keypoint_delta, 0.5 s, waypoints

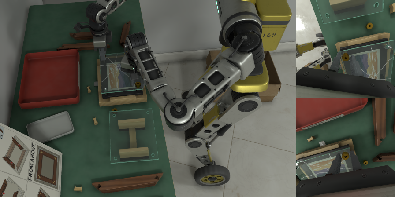R -186 900 918, 0 100 0, -7 0 100, 28. L -37 900 761, 0 100 0, -95 0 31, 28. Base. Camera 1834, 0 80 61, 100 0 0

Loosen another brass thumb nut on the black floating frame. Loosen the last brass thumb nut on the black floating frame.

R500500500454500527548500472 L501500499541500534456500468 B499500500
